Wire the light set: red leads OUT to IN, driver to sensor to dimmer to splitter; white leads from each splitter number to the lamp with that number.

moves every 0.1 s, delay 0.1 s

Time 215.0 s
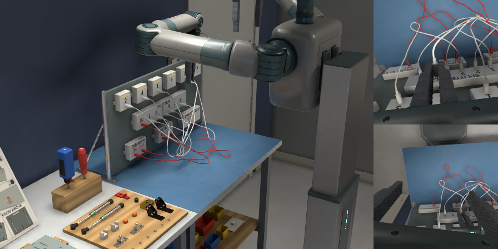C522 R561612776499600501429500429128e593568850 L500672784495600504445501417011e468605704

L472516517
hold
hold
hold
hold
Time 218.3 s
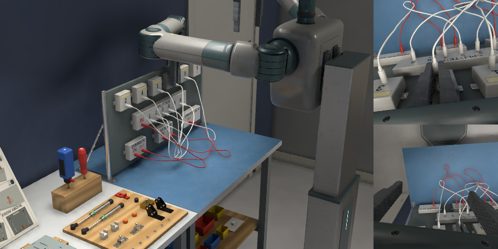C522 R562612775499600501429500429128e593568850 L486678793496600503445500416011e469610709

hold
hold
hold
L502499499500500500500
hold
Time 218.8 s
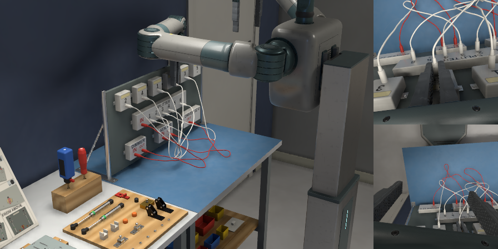C522 R561612776499600501429500429128e593568850 L486678793496600503445500416011e469610709

hold
hold
L501499499
hold
hold
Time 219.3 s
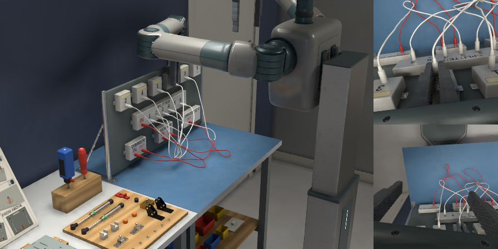C522 R561612776499600501429500429128e593568850 L486678793496600503445500416011e469610709

hold
R491508511499498499500e508506507 L502499499500500500540
R480517524498497498500e509518514 L502499499500500500540
R467527538497495497500e513524519 L501499499500500500540
R459533548496494496500e509533520 L501498499500500501540
R455537553496493496500e507534518 L502490499502500502540
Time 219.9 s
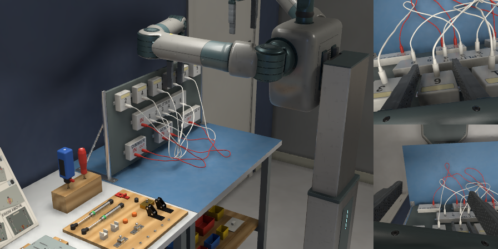C522 R556616781501600499431500428128e596571853 L487677793496600503445500416068e469610709

R453539555496493496500e504531515 L507481496502500502537
R453539555497492496500e498531512 L519472487
R454538554497493496500e492533509 L531467475
R460534548498493496500e489527505 L530464460500500499500
R466529540498495497500e491514501 L521462447498500497500
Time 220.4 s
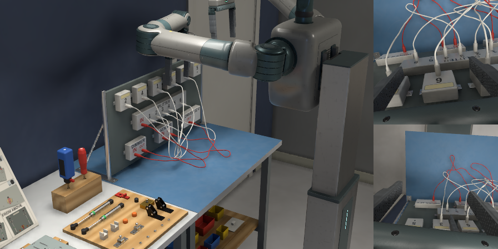C522 R538631802508599493439499421128e597583859 L491671791494600505445501416128e469605707

R477519526e494505499 L506460438497501495500
R487509513e496499498 L494459433496501494500
L486458432495502493500
L481458433495502493500
L478458434494502493500
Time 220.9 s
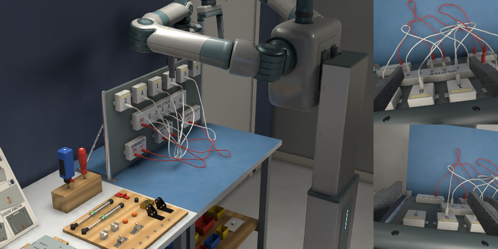C522 R529638813511599491442499419128e595586859 L494656769499600502444501417128e464598689

L476459436494501493500
L477462443495501494500e501480449
L480468452496501495500e504477457
L487478467497501496500
hold
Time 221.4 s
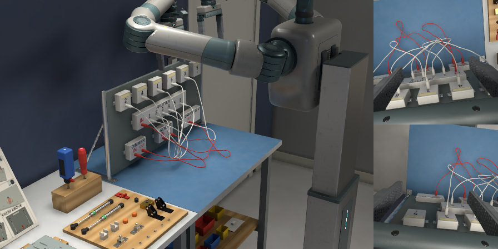C522 R529638813511599492442499419128e595586859 L485641747507600496443501418128e463591668

hold
hold
hold
L501499499
hold
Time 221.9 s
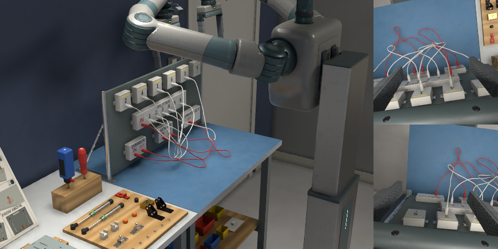C522 R529638813511599492442500419128e595586859 L483639742510599494442501418128e464589664

hold
R502499499
R503499500 L502499499
hold
hold
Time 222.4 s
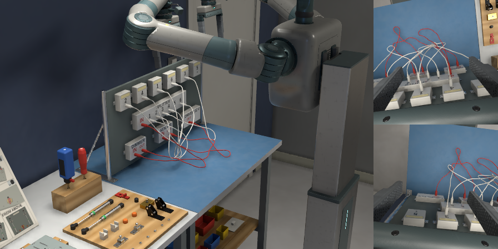C522 R529638813511599492442500419128e595586859 L483638742509599494442500418128e464589664

L501499499
hold
hold
B503502501
B512509504
B524517508
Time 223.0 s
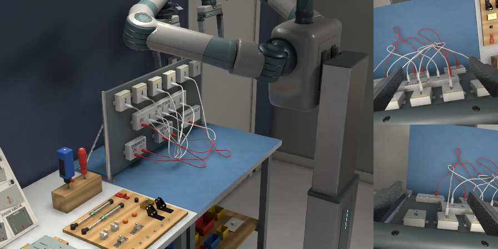C522 R529638813511599492442499418128e595586859 L483638742509599494443500418128e463589663

B531523511
B531524512
B525519510
L505497497 B513510505
B506502501
